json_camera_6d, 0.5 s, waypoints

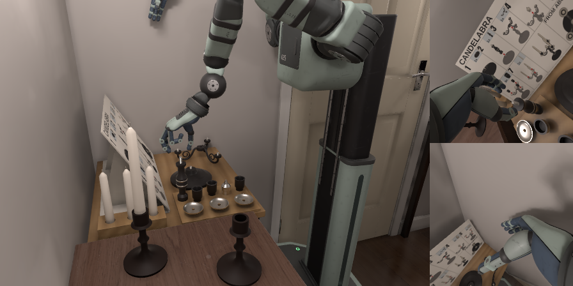R -196 -427 983, -25 97 -2, -36 -7 93, 81, tips 13 -10 103, 18 89 104, 3 90 105, -11 90 102. L -102 13 860, 0 93 37, 98 -8 19, 45, tips 13 -11 104, 20 -68 105, 5 -68 105, -8 -34 56. Base. Camera 515, -1 -93 -38
{"right": {"position": [-0.196, -0.427, 0.983], "rotation": [-0.900, -0.237, -0.367, -0.360, -0.071, 0.930], "gripper": 0.081, "thumb": [0.013, -0.010, 0.103], "index": [0.018, 0.089, 0.104], "middle": [0.003, 0.090, 0.105], "ring": [-0.011, 0.090, 0.102]}, "left": {"position": [-0.102, 0.013, 0.860], "rotation": [-0.201, -0.366, 0.909, 0.980, -0.076, 0.187], "gripper": 0.045, "thumb": [0.013, -0.011, 0.104], "index": [0.020, -0.068, 0.105], "middle": [0.005, -0.068, 0.105], "ring": [-0.008, -0.034, 0.056]}, "base": [0.000, 0.000, 0.000]}

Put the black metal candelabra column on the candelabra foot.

{"right": {"position": [-0.196, -0.427, 0.983], "rotation": [-0.900, -0.237, -0.367, -0.360, -0.072, 0.930], "gripper": 0.081, "thumb": [0.013, -0.010, 0.103], "index": [0.018, 0.089, 0.104], "middle": [0.003, 0.090, 0.105], "ring": [-0.011, 0.090, 0.102]}, "left": {"position": [-0.098, 0.052, 0.873], "rotation": [-0.187, -0.369, 0.910, 0.982, -0.078, 0.170], "gripper": 0.045, "thumb": [0.013, -0.010, 0.104], "index": [0.020, -0.068, 0.105], "middle": [0.005, -0.068, 0.105], "ring": [-0.009, -0.034, 0.056]}, "base": [0.000, 0.000, 0.000]}
